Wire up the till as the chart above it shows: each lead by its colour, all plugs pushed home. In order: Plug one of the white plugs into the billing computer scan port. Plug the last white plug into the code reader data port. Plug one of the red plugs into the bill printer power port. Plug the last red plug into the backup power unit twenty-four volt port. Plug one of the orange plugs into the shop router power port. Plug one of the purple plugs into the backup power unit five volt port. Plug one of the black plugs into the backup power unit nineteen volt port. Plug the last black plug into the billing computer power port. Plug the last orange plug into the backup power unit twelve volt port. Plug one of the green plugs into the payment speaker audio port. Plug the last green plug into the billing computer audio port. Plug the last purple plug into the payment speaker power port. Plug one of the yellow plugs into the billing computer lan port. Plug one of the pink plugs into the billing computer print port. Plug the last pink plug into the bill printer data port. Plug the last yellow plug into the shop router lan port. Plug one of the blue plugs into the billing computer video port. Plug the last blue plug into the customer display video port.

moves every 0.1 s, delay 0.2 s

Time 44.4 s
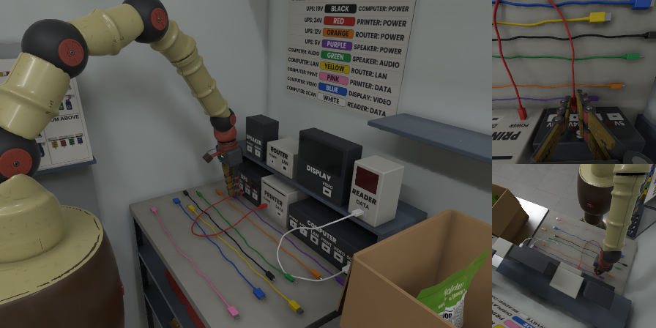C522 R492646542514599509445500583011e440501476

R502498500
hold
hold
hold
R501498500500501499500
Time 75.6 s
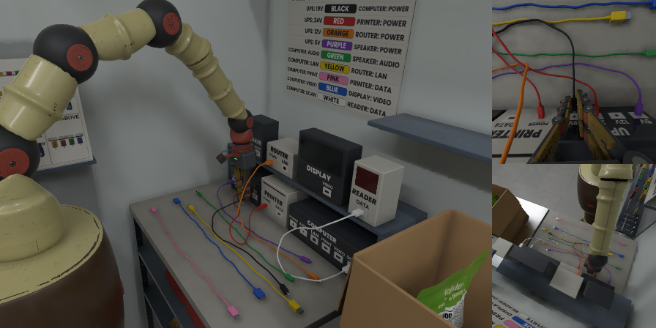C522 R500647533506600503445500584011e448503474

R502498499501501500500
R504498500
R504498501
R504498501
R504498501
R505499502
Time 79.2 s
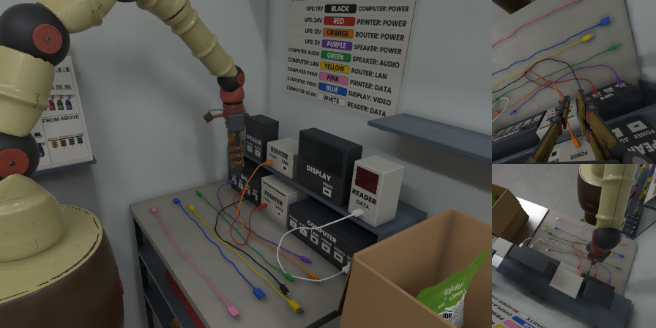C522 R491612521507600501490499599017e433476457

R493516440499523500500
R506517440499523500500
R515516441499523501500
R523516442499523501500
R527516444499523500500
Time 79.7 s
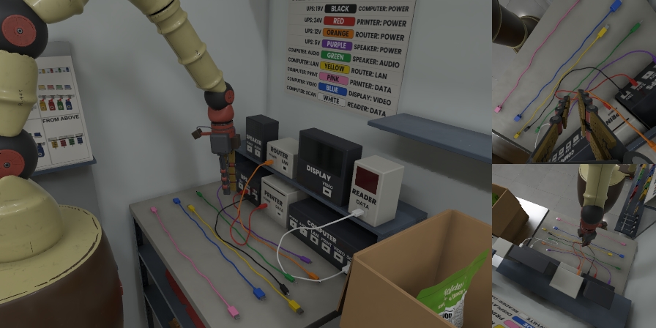C522 R489621490506600498531500595017e434473445

R530516445499523499500
R532515447499523499500
R533515447499522499500
R533516447499522499500
R533517447499522499500
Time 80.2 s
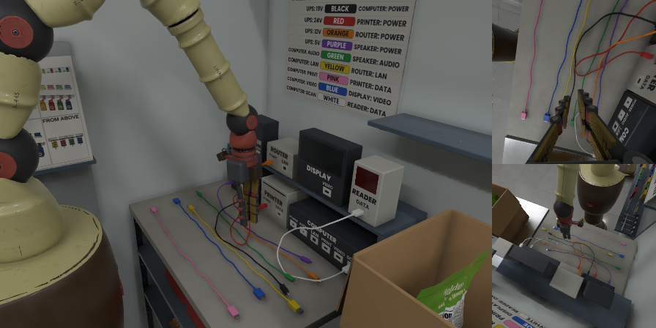C522 R505630462505600496568500574017e447477435

R533515450500522499500
R529514457500519499500
R524513464499514499500
R517513475499508499500
R510512484499504499500
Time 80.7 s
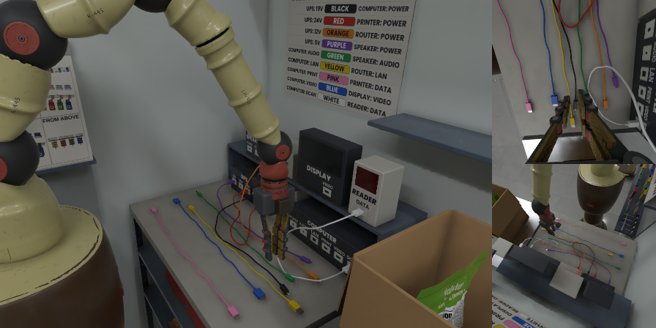C522 R521639438502600494589500545017e460485424

R505509493
R501505497
hold
hold
hold
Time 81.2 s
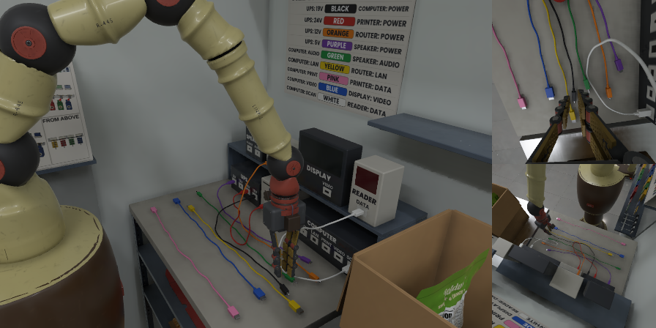C522 R524644433503600494591500542017e464489422

hold
hold
R499499502
hold
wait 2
R498506500
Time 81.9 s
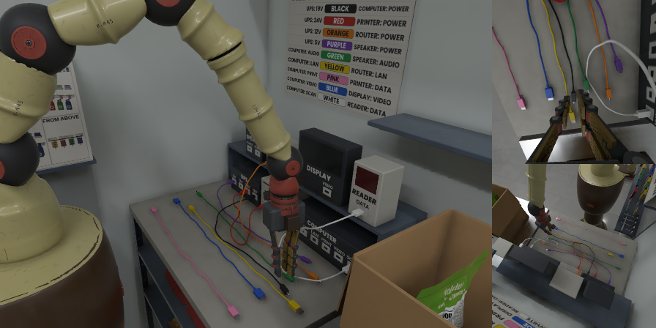C522 R524644434503600493591500542017e464489423

R498514500
R498519500
R499517500
R498514500
R498511500
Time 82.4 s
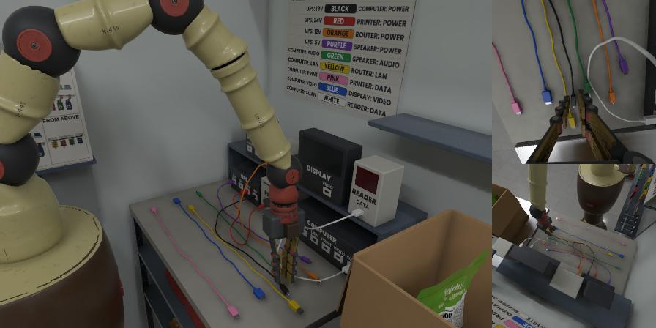C522 R524651434503600493591500542017e467494424

R499507500
R499504500
R499502500500499500483
hold
hold
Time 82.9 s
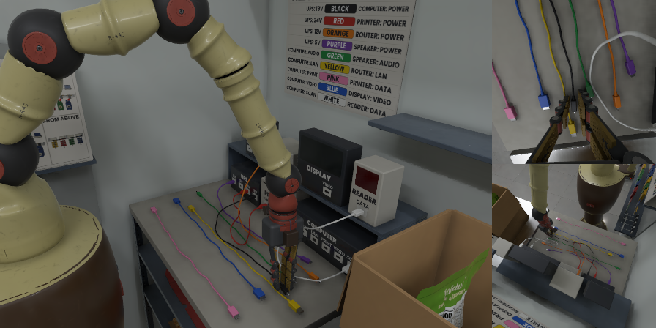C522 R524655434503600493590500543017e469497424

hold
hold
hold
hold
hold
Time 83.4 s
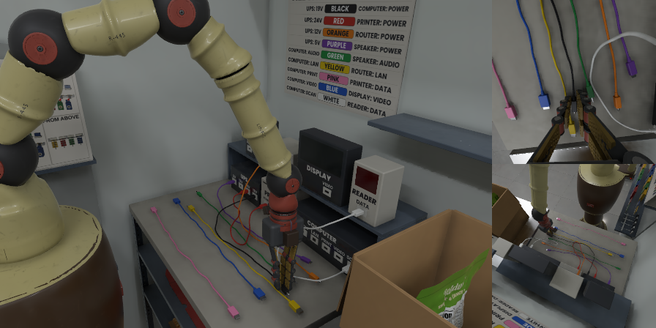C522 R524655434502600493590501543011e469497424

hold
hold
R499489500500499499500
R499475500501495499500
R499459500501487500500
R498449499500479500500
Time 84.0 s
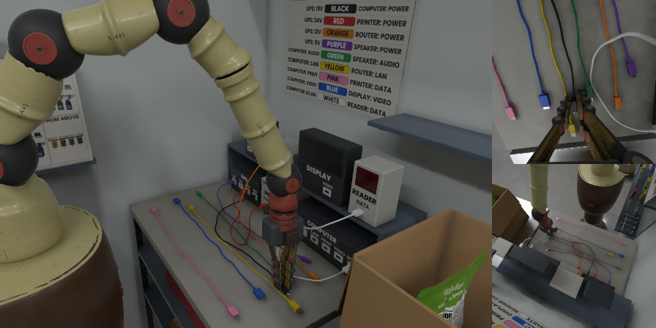C522 R524654434503600493590501543011e468496424

R498444500500474500500
R498444504500472501500
R498447514499471501500
R497454525499470501500
R495469537499470501500
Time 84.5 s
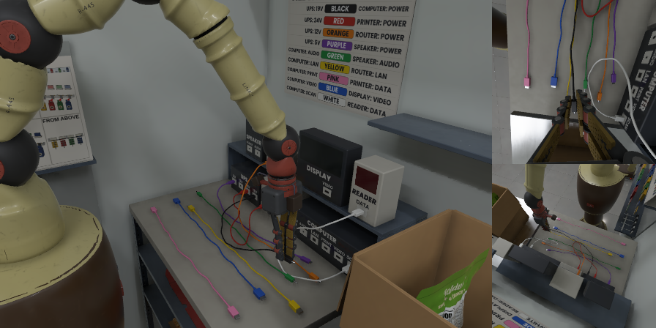C522 R523626435506600496564499577011e452476420

R493485546500470501500
R493504549500470501500
R492518547501471501500
R493530543501471500500
R495536540501471500500
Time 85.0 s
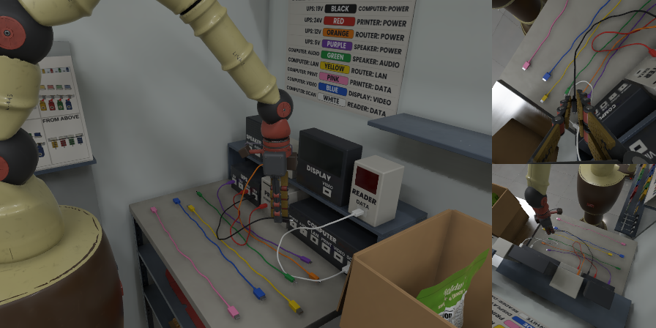C522 R521618456507600498514501599011e449475430

R498538537501471500500
R502536534502472500500
R506532529502476500500
R510527524501480500500
R512522519501485499500
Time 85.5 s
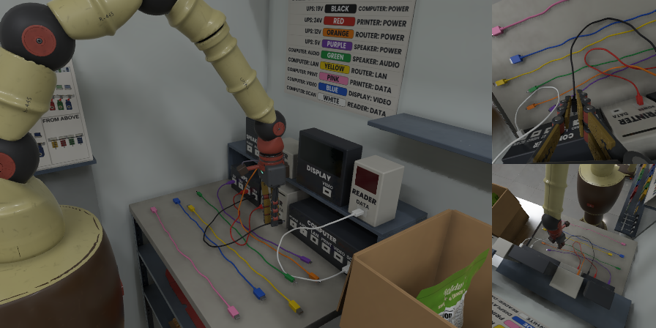C522 R520635475506600501468501595011e456486441

R512517514501490499500
R509510509
R507503505
R506499503
R505499502
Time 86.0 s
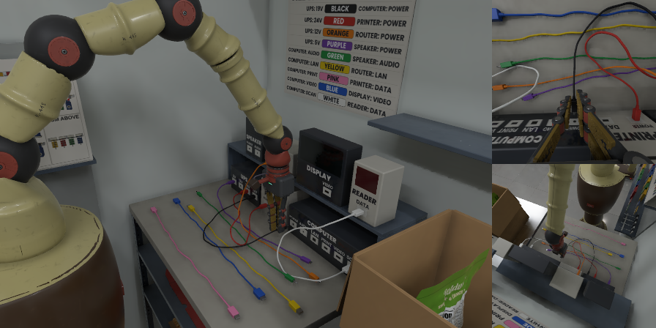C522 R526646486506600503446500584011e463498448

R503499501
R501499500
hold
R500498499
hold
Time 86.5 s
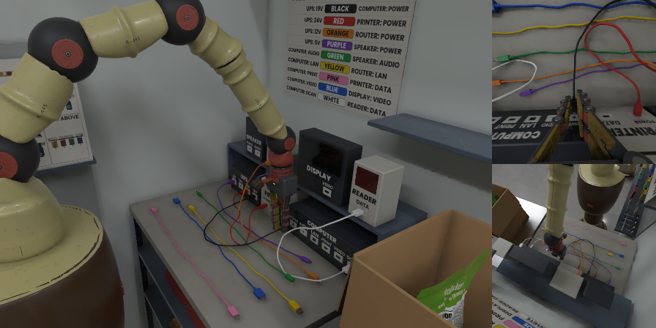C522 R528647487506600503446500584011e464499448

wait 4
R499498498
hold
R500498498
hold
hold
R499499498502499498500
R499498498503499496500
R499498498503499496500
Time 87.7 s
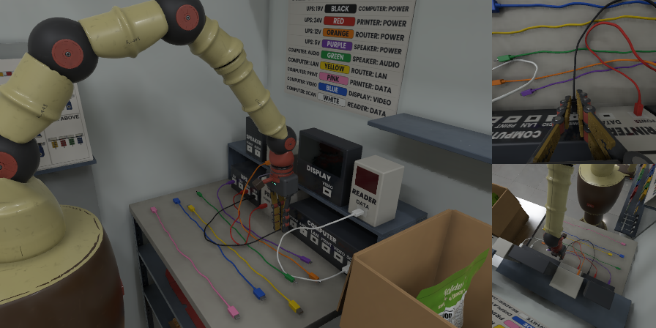C522 R529647487506600503446500584011e464499448

R499498498502499497500
hold
hold
hold
R501499500
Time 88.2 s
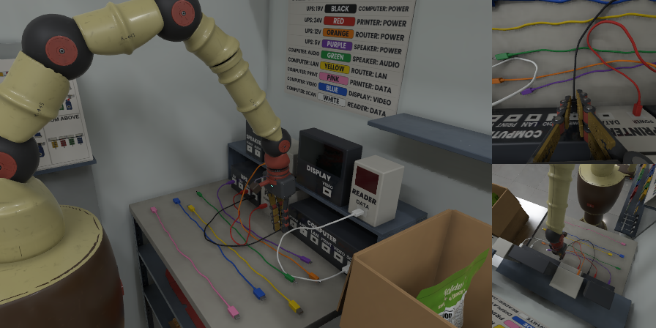C522 R528647486511599507445500583011e462497447

R502498501
R503498501
R503498501
R503498501
R505498502
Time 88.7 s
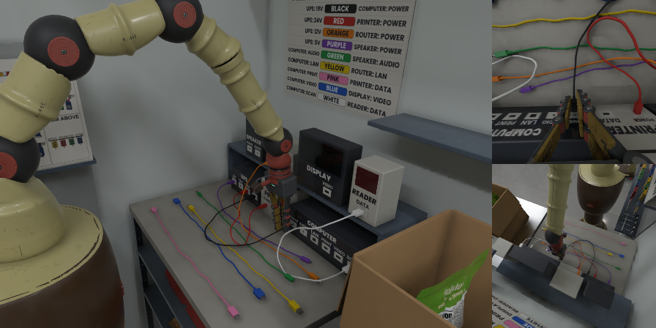C522 R530647487511599507445500583011e463498447

R507498503
R509497505
R511497506
R513498507
R512498506
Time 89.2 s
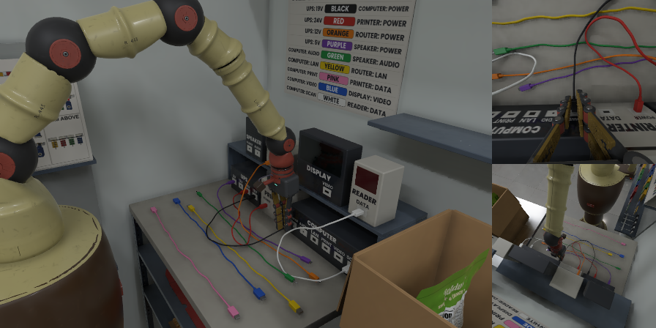C522 R531647488509599506445500583011e464500448

R509498504
R504498501
R500498499
R499498499
R500498499
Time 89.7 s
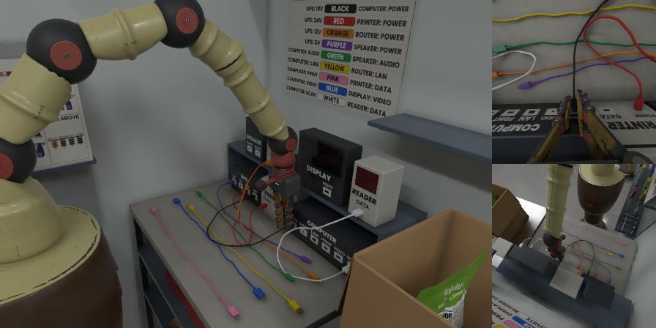C522 R532647488510599506445500583011e465501448

hold
hold
R504497502
R508497504
R511498506
R513498507
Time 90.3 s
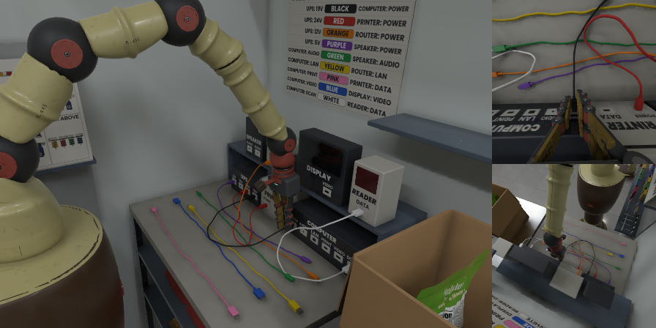C522 R532647488510599506445500583011e465501448

R514498507
R512498507
R504498502
R498497498
R498497497
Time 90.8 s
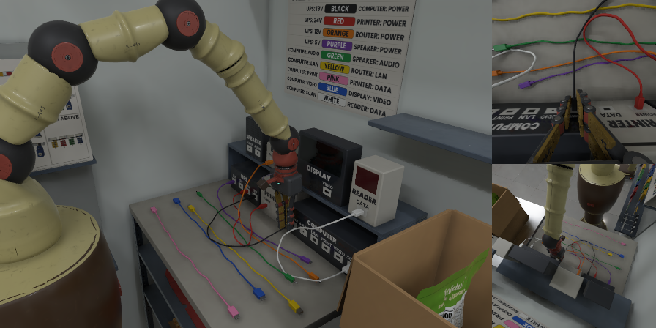C522 R532647489508600505445500583011e466502449

hold
hold
R503497501
R507497503
R510497506
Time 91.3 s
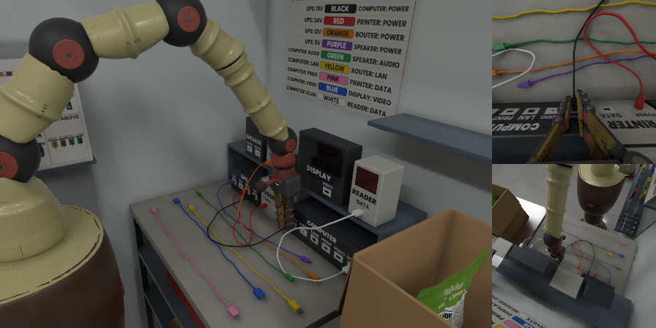C522 R532647489510599507445500583011e464500448

R513497507
R513497507
hold
R506497503
R500497499
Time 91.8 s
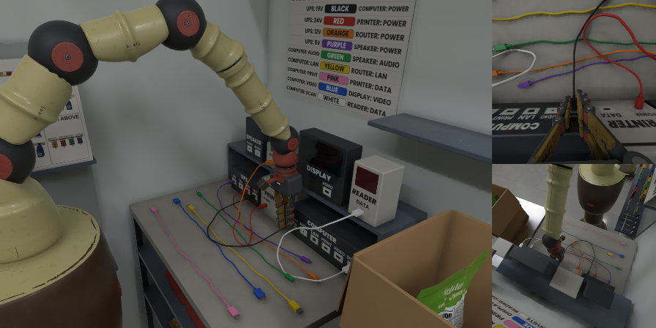C522 R533647489508600505445500583011e466503449

hold
hold
hold
R498497498
R495497496
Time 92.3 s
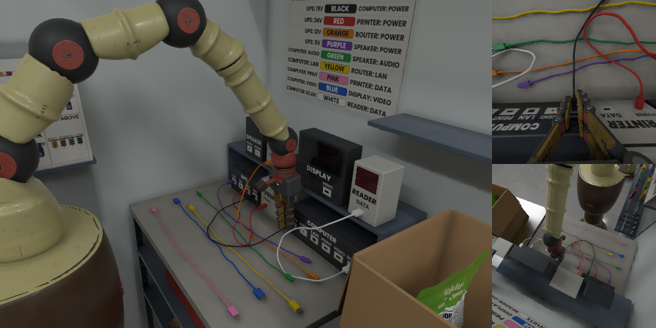C522 R532647489510599506445500583011e464500448

R492497494
R490496493
R490496492
R491497493
hold
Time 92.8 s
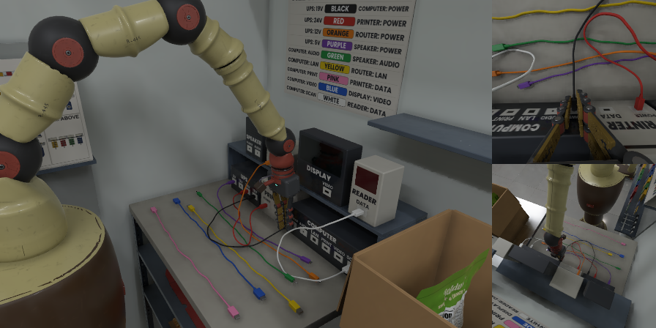C522 R531647488511599507445500583011e463498447

hold
hold
hold
hold
hold
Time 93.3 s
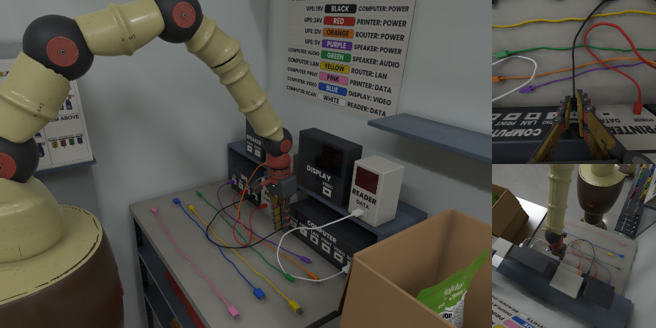C522 R530647487511599507445500583011e463498447

R500497499500500500500
R502498501499500501500
R503499502
R503499502
R503499501
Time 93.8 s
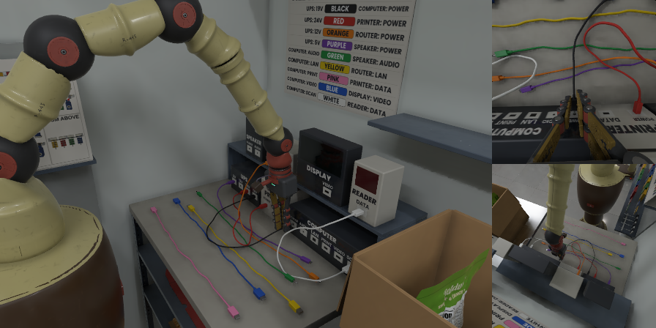C522 R530646487510599507445500583011e463499447

R504498502
R507498503
R509498505
R512498506
R513498507
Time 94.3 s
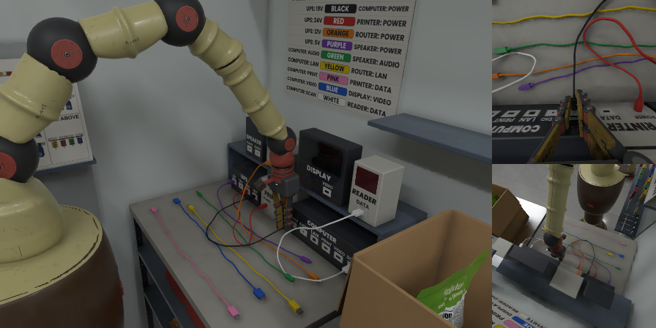C522 R531647488509599506445500583011e464500448

R510498506
R509498505
R504498502
R500498499
hold
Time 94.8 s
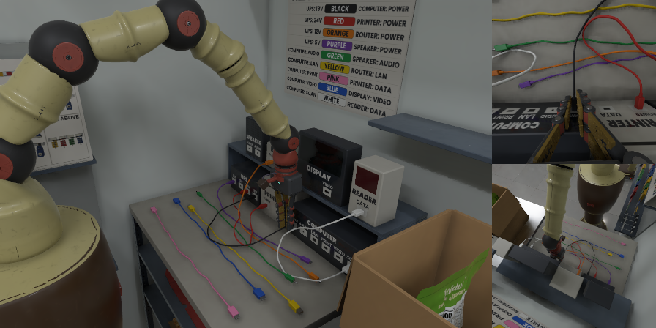C522 R533647489508600505445500583011e465502449

hold
hold
R501498500501500499510
R501498500501500499509
hold
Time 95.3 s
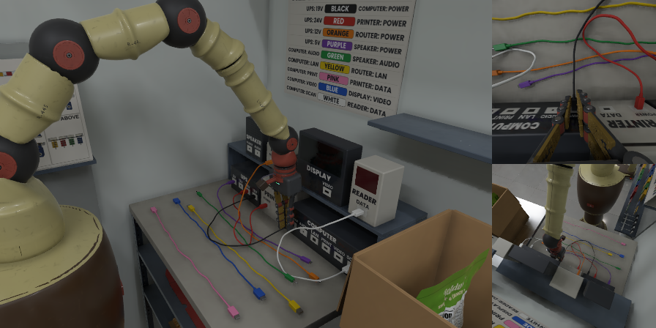C522 R532647489509599506445500583011e465501448

hold
hold
hold
R500498500
hold
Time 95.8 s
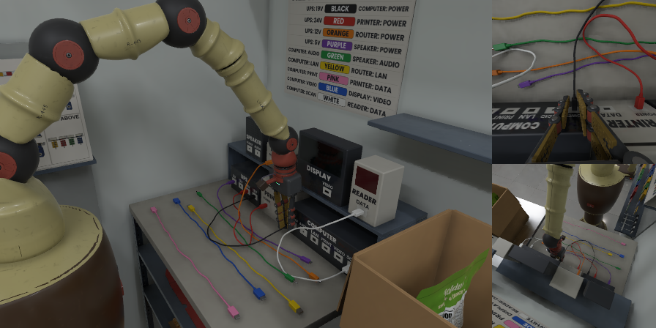C522 R533647489510599506445500583019e465501448

hold
R497489497500501500500
R493480493500503500500
R491480488500510500500
R491487484500518500497
R496494483500524500497
R502497483500527500500
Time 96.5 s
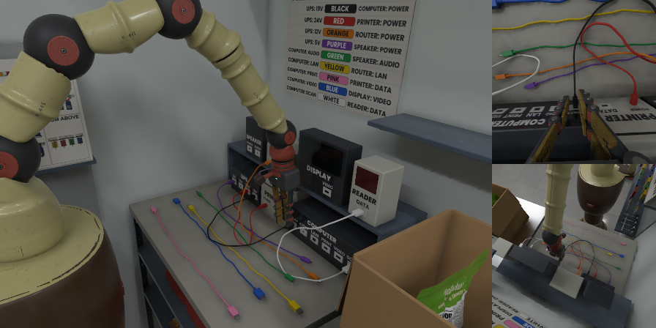C522 R530641486510599505453500589020e461494446

R506500483500529501497
R508500483500529501500
R509500483499529501500
R510499484499528500500
R510500484500528500500
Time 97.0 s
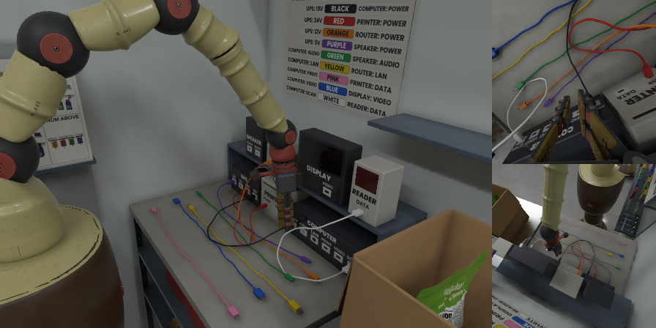C522 R532640477510599500502500600017e462495443

R510500484500529500500
R510500484500529500500
R510500484500528500500
R510500483500528500500
R510501481500527500500
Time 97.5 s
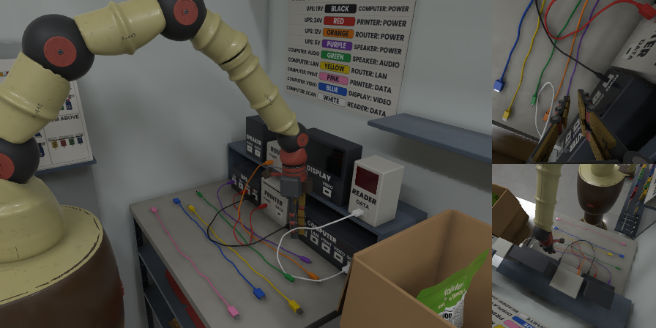C522 R538641470508600495553500585017e466498440

R511501476501520500500
R509501470501513501500
R506500466
R502501466501502500500
R499502470
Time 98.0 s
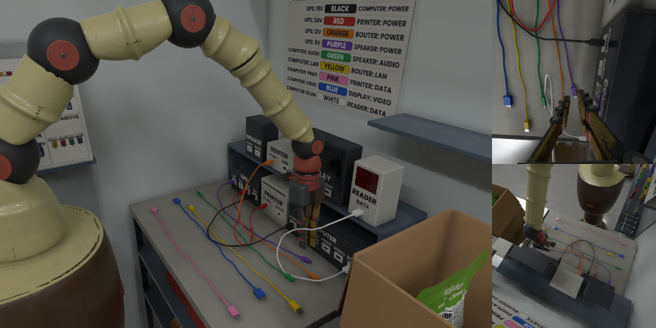C522 R544642457504600493580501560017e471499433

R498504475
R500504485
R501503493
R500501499
hold
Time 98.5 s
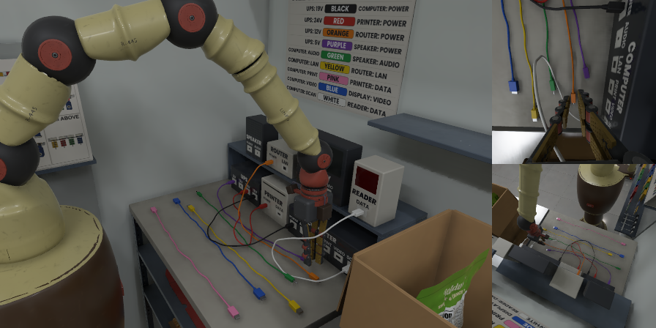C522 R544645444504600494580500560017e472500428

R498498500500500500500
hold
hold
hold
hold
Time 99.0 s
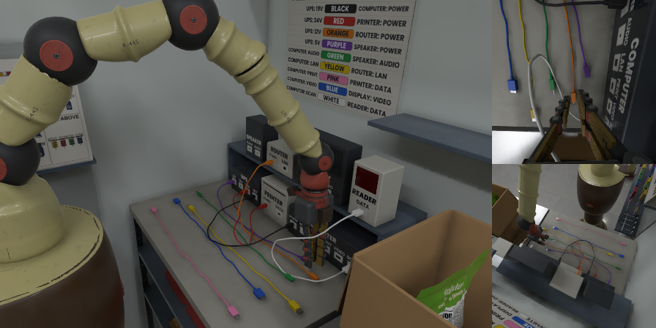C522 R544645444504600494580500560017e472500428

R499498501
R498498502
hold
hold
hold
R498508499
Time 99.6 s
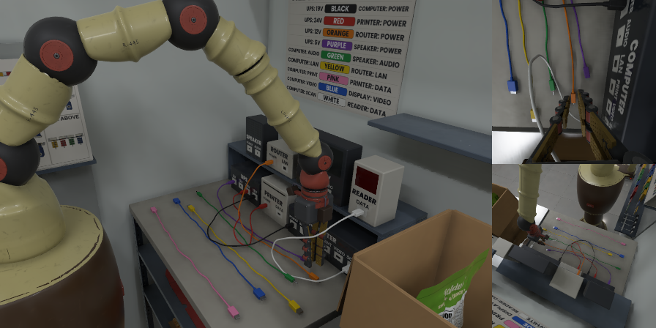C522 R544645445504600494580500560017e472500428

R498517499500499500500
R498520499
R500516500
R498512500
R497507500
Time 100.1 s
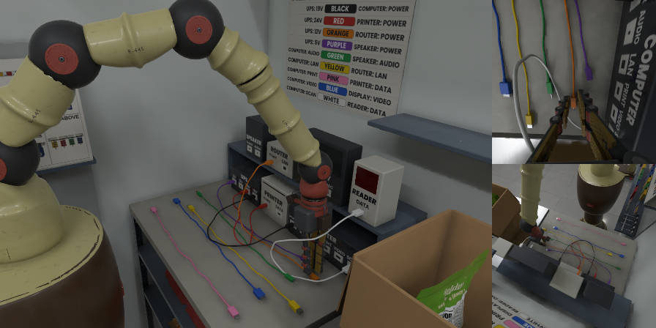C522 R544653445504600494580501560017e475505429

R498502500
hold
hold
R498501500500500500483
hold
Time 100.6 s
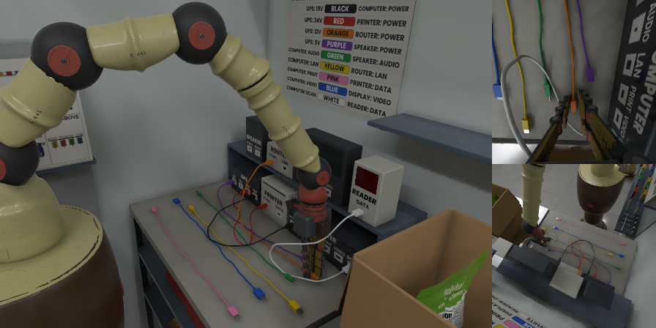C522 R544655445504600494580500560017e476506429

hold
hold
hold
hold
hold
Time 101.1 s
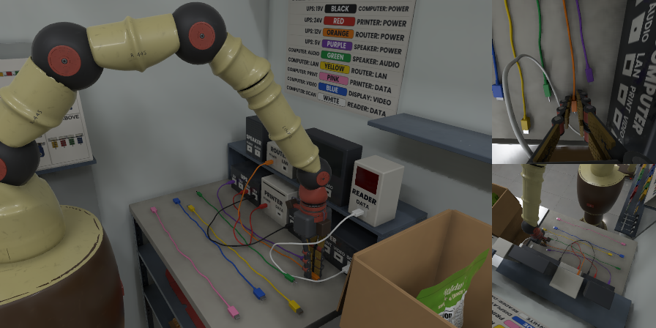C522 R544655445504600495580500560011e475506429

hold
R496490502
R494480508500498500500
R491473524500494500500
R483472538500491500500
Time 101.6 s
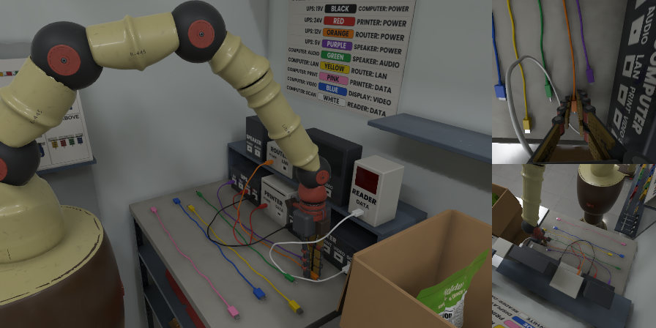C522 R544652446505600495579500561011e474503429

R475473547499488500500
R468474547500487500500
R459476536500487501500
R450477523501487501500
R443479508501487501500
